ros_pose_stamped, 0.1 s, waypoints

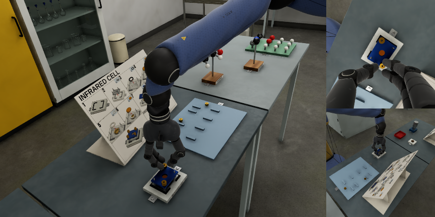R 834 226 59, 0 1 -100, 92 39 0, 7, tips 0 -16 176, 15 14 178, -15 14 178. Camera 490 718 684, 46 -69 -57, -86 -49 -10
pose: {position: {x: 0.8337, y: 0.2260, z: 0.0590}, orientation: {x: -0.553, y: -0.833, z: -0.003, w: 0.000}}
gripper: {position: 0.0074}
thumb: {thumb_x: 0.0000, thumb_y: -0.0161, thumb_z: 0.1764}
index: {index_x: 0.0152, index_y: 0.0136, index_z: 0.1777}
middle: {middle_x: -0.0152, middle_y: 0.0139, middle_z: 0.1779}

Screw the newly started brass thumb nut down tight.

pose: {position: {x: 0.8353, y: 0.2240, z: 0.0611}, orientation: {x: -0.303, y: -0.953, z: -0.003, w: 0.001}}
gripper: {position: 0.0127}
thumb: {thumb_x: 0.0000, thumb_y: -0.0176, thumb_z: 0.1767}
index: {index_x: 0.0152, index_y: 0.0169, index_z: 0.1782}
middle: {middle_x: -0.0152, middle_y: 0.0163, middle_z: 0.1787}
